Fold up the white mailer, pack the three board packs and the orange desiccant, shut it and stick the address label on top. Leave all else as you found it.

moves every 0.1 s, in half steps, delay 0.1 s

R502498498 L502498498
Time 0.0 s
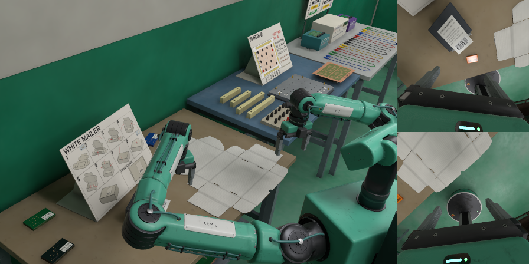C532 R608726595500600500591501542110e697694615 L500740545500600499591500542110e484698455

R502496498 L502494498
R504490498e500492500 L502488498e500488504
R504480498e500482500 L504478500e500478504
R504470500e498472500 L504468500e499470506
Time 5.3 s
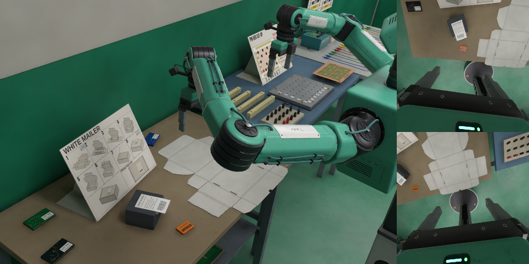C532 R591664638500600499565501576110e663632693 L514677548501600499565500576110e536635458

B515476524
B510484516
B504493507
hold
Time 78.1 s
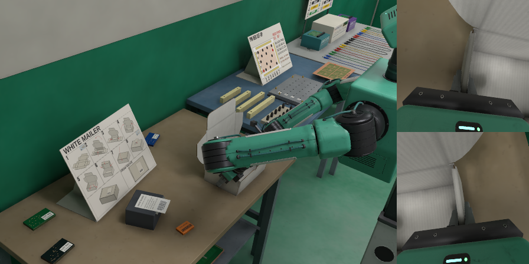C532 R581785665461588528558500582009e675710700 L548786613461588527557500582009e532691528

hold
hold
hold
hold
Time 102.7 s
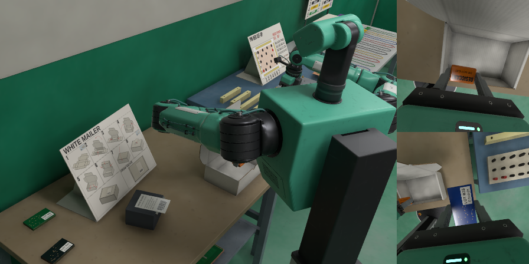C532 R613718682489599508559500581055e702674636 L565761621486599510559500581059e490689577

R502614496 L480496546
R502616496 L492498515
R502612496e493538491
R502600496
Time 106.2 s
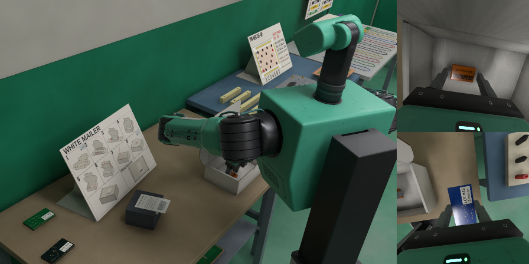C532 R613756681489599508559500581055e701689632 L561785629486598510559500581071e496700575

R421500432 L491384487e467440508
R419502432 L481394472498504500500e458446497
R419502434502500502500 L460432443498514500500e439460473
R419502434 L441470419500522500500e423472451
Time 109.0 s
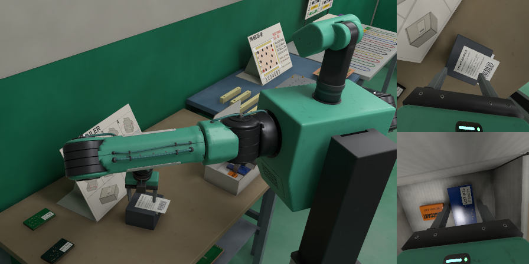C532 R571787647486599510558500581067e669712630 L473764554500598518600500501076e446661470

R504500500 L504498500
R506500503 L506498503
hold
hold
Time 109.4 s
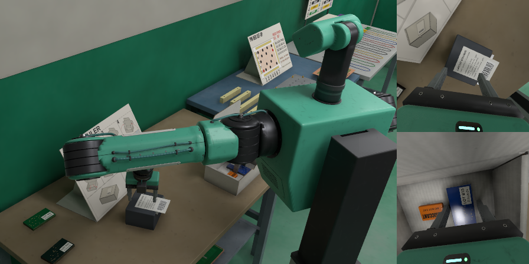C532 R571787647486599510558500581067e670712630 L473764554500598518600500501076e446661470

hold
R502448498 L461498471500510500500
R504400500 L420500444500522500500
R511378505e519448528 L404498430500528500500
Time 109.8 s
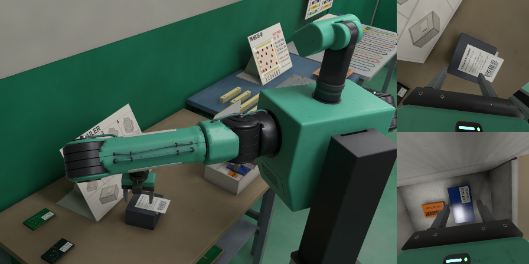C532 R571780648486598510558500581067e670711631 L468764551501598517600500496076e447660467

R524388515e525446527 L405498430500528500500
R549420542 L405500434500526502500
R575454565498500498500e532478504 L405500434500526502500e523500454
R590476575e565464498 L407500435500528502500e521502462
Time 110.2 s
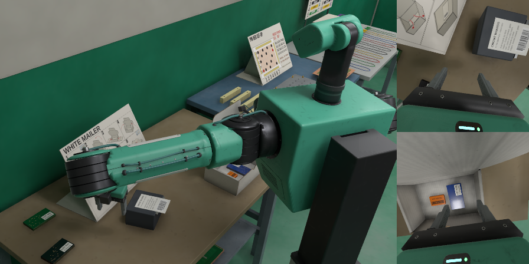C532 R579760653486599510558500581067e678701636 L446764536505598517597500476076e453657452

R594488574498500500500 L407500435502528502500
R596490576498500498500 L405500430500524502500
R592492575 L405500430500522502500
R588492575498500498500 L407500437
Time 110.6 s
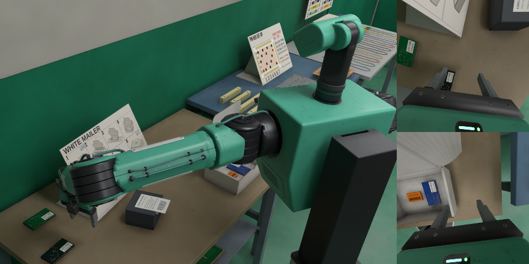C532 R599758670488599509558500581067e692694634 L426764521508598516591500458076e457657445

R579492566 L418498444
R553494543 L448498464
R526496519 L478498483
R509498505 L495498493
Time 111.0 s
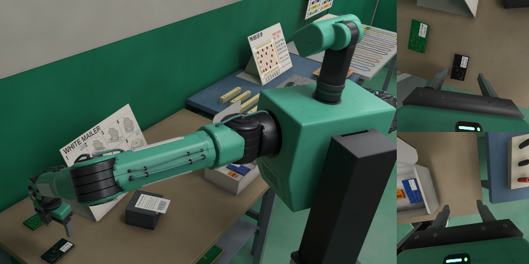C532 R612756682488599508558500581067e700690632 L411765512508598516589500455076e457657445

hold
hold
hold
L494544497498506500500
L487590494498510500500
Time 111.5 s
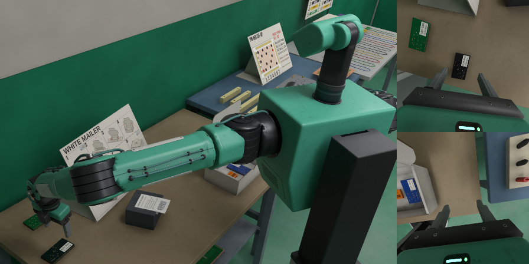C532 R613756682488599508558500581067e700690632 L410765511508598516589500455076e457657445

L488596497
L496578498
L502554496
L504534496
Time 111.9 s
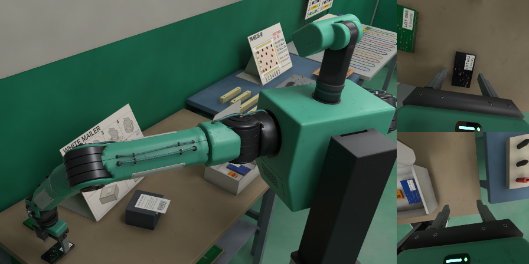C532 R612757682489599508558500581067e700690632 L408784511509598515587499451076e449660460

L504518498e496514518
Re495496505 L502510500500500502470
hold
hold
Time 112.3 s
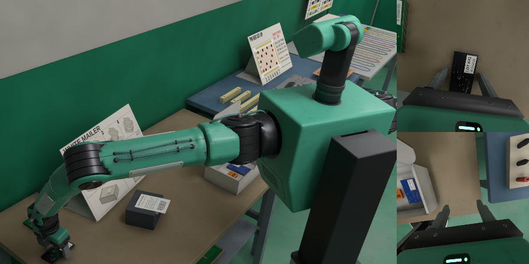C532 R613757682488599508558500581067e700689632 L409789510509599514587499451071e448662465

hold
hold
hold
L502490500
L502470500
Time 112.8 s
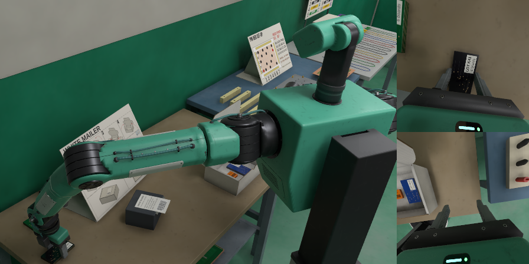C532 R613756682488599508558500581067e700689632 L408789510508599515587500451055e447662465

L502430498
L504390498502496498500
Re496500502 L504374498502488498500e537468426
L510378503500482500500e536472438
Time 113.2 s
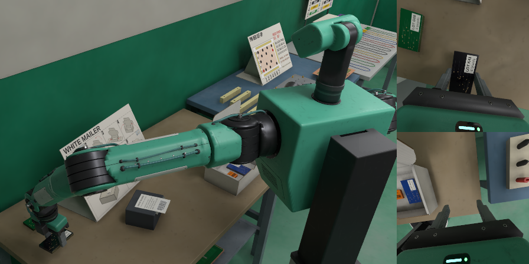C532 R613756682488599508558500581067e700689632 L408773511508598515588500453055e452658454

L534400522498478500500e530480451
L563424544500476498500
L586456558502476498500
L599484562500478498500
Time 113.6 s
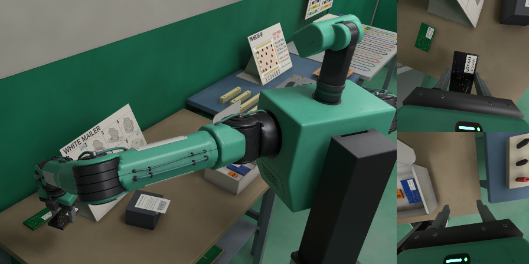C532 R613756682488599508558500581067e700689632 L417753517505599516595500469055e459653442

L603496567500478498500
L605498567500478498500
L603498567500478500500e481514528
L603498567500476500500e478518534
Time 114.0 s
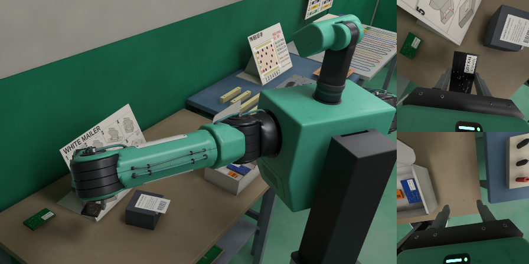C532 R613756682488599508558500581067e700689632 L439753531503599516599500485055e458652443

L605496567502476498500
L605498565500476498500
L603498565500476500500
L601498566500478500500
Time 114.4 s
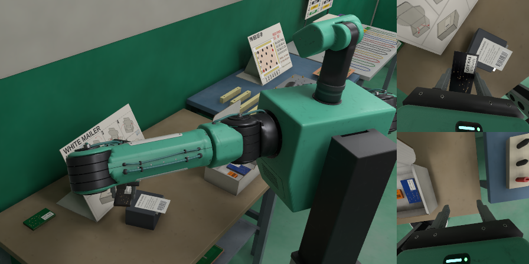C532 R613756682488599508558500581067e700689632 L461753546499599517600500503055e453656452

L603498565500478498500
L603498565500476498500
L603498565500476498500e472532622
L603496565500478500500
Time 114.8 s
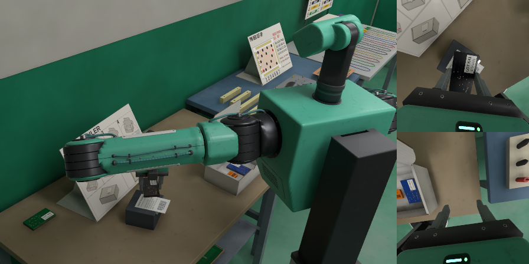C532 R613756682488599508558500581067e700689632 L483753560497599516598500520055e445663471

L601496564500478500500
L601498564500476500500
L601498564502476500500e515544649
L603498565502478498500e525538646
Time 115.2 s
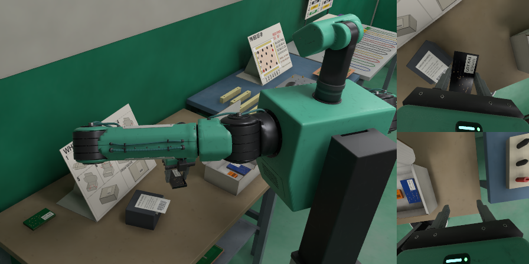C532 R613757682488599508558500581067e700689632 L504753575494599515593500537055e443671501

L601498564500478498500
L601498562500476500500
L601498566500476500500
L596496570500478500500e570532625
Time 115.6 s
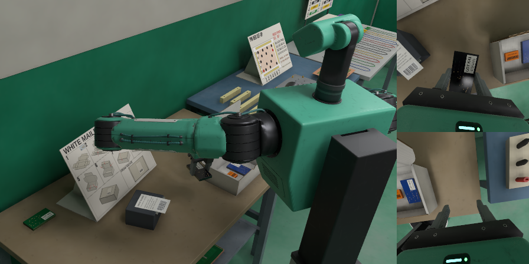C532 R613757682488599508558500581067e700689632 L526753589491599514585500552055e451681532

L590498577502478500500e575524616
L584496586502478500500e578522604
L578498590500478498500e584522592
L574498593502476498500e587516585
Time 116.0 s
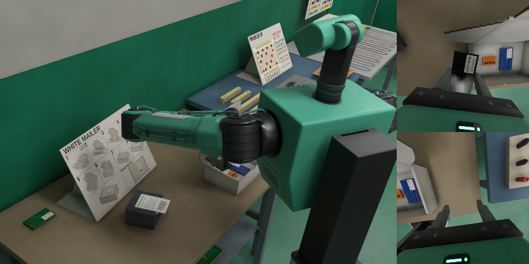C532 R613757682488599508558500581067e700689632 L546753607488599512575501566055e467687557

L570498593502476500500e588512577
L569496595502478500500e592510571
L569496595502482500500e593504565
L565502594502488498500e594502557
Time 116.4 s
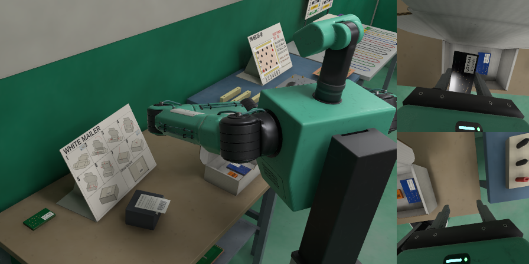C532 R613757682488599508558500581067e700689632 L562753628486599510563501578055e486690574

L557522581502494498500e586510542
L543542561e575518529
L524536535504500500500
L506516515
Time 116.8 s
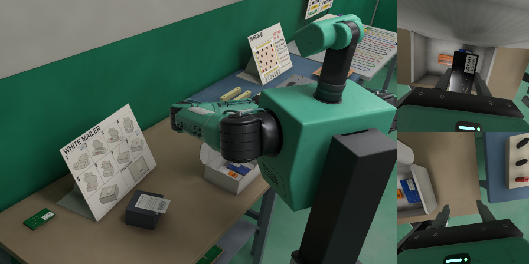C532 R613757682488599508558500581067e700689632 L574759644486599509559501581055e505692584

L498502502
L496498498
L498498498
hold
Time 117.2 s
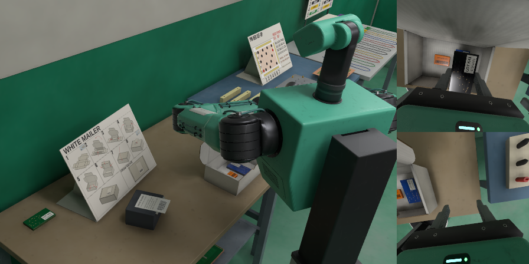C532 R613757682488599508558500581067e700689632 L574760645486599510559500581055e508693584

hold
hold
L496498496
L495498495
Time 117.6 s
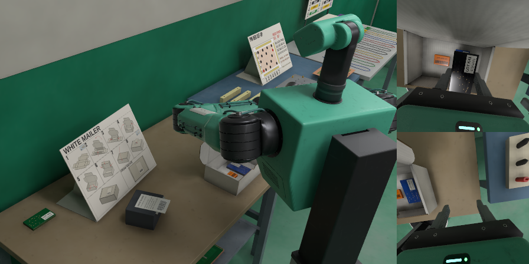C532 R613757682488599508558500581067e700689632 L574761645486599510559500581055e508693584

hold
hold
hold
L496542500500498500500
L492586501
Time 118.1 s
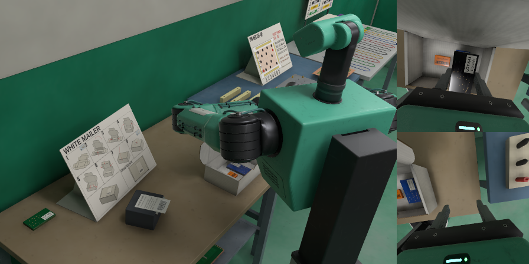C532 R613757682488599508558500581067e700689632 L573761645486599510559500581055e507693584

L492596499500498502500e527542491
L496582498e525532493
L498560498
L498542496
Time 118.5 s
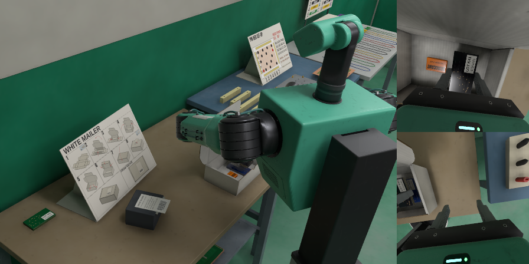C532 R613757682488599508558500581067e700689632 L572779646485598509558501582055e512701582

L500522496
L498510498500500500512
hold
hold
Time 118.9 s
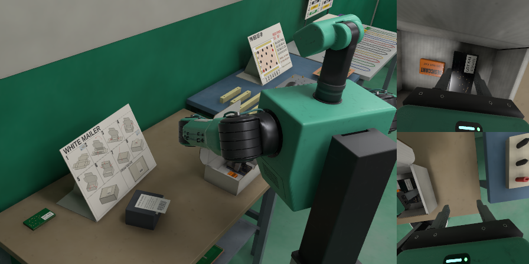C532 R613757682488599508558500581067e700689632 L572786645485598509558501582064e514704581

hold
hold
hold
L500448498
L500396498e472452515
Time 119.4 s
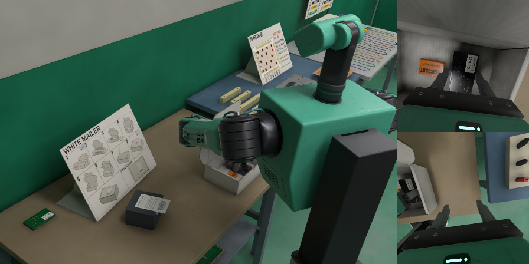C532 R613757682488599508558500581067e700689632 L572785645485598509558501582067e514704581

L500374498500502498500e468440518
L498376496500506500500e474442517
L500374498500512500500e478440516
L500374498500516500500e480438516
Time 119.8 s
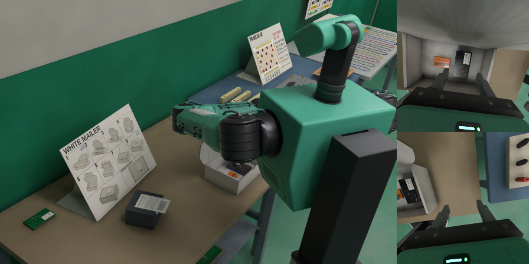C532 R613757682488599508558500581067e700689632 L572759645486598510561500580067e507693584

L498374498500518500500e482438514
L498376498498520500500e484436512
L496378496498520500500
L492384485500518502500
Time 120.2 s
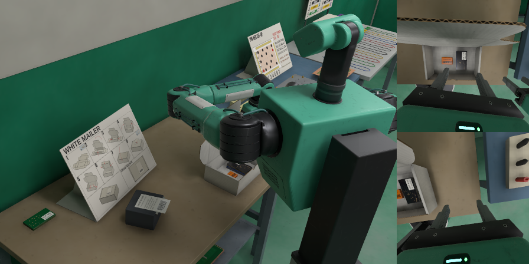C532 R613757682488599508558500581067e700689632 L572732646488599512571500570067e502679587

L473408459500518502500
L452438430500518500500
L434468408500518500500e415490452
L427488399498520500509e407496439
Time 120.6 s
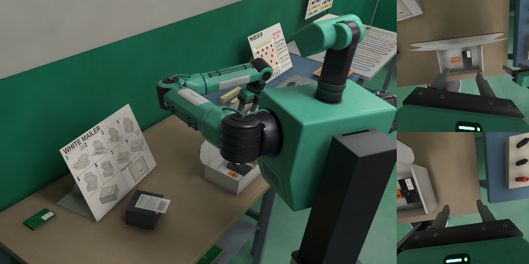C532 R613757682488599508558500581067e700689632 L565715636489598514580500560067e493670584

L423500400498520500500e408504429
L420502406498518500500e411504421
L411502417498518500500e412500411
L402502430498518500500e413496401
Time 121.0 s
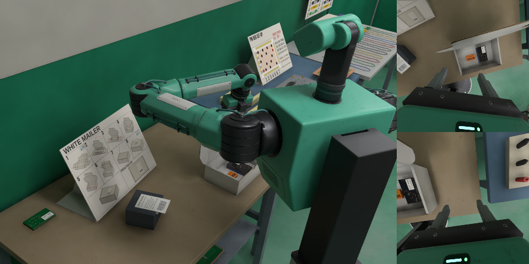C532 R613757682488599508558500581067e700688632 L549714616492598516588500547076e473670569

L392500439498518500500
L387500446498520500500
L387500450500520500500
L387500450500518500500
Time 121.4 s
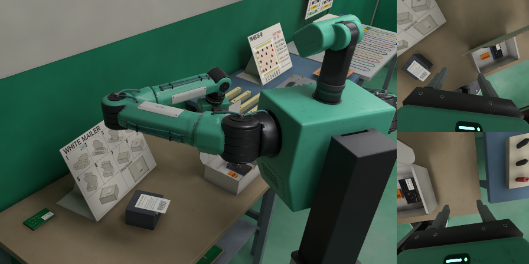C532 R613757682488599508558500581067e701689632 L525714604494599516594500534076e455669545

L389498451500518500500
L389498453500518502500e465480373
L389498453500518502500
L389498453500518500500
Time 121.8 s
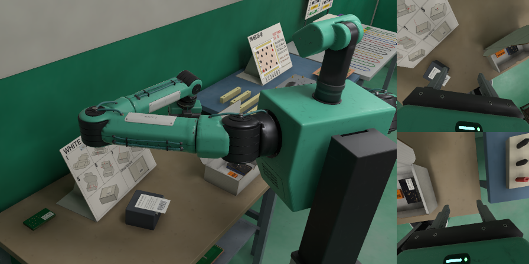C532 R613756682488599508558500581067e700689632 L501714594496598517598500520076e444666517

L389500453500518500500
L389498453500520502500
L391498453500520502500
L389498453500518500500
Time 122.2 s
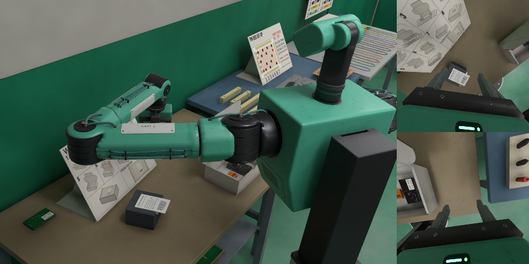C532 R613756682488599508558500581067e700689632 L476714583499599517600500505076e442662490

L391498453500518500500
L389498453500520502500
L391498453500520502500
L391498453500518502500
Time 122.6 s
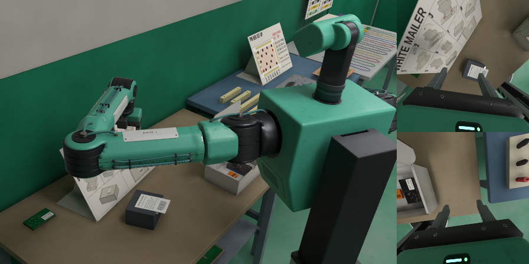C532 R613756682488599508558500581067e700689632 L452714574502599517600500491076e445659473

L391498453500518502500
L391498453500518502500
L389496453500520502500
L391498451500520502500
